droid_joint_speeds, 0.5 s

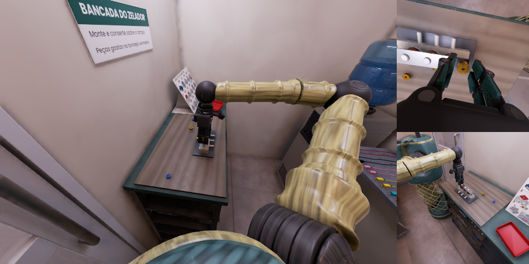R joints 143 73 48 131 -74 -88 -168, 521 -355 118, 0 1 -100, -64 77 1, 37. Torso joints 563. Head -34 38. Camera 122 -49 544, 65 -44 -62, -56 -83 0

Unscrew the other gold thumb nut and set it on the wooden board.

[0.05, -0.01, -0.06, 0.01, 0.00, 0.03, 1.64, 0.67, 0.001, 0.00, 0.00]
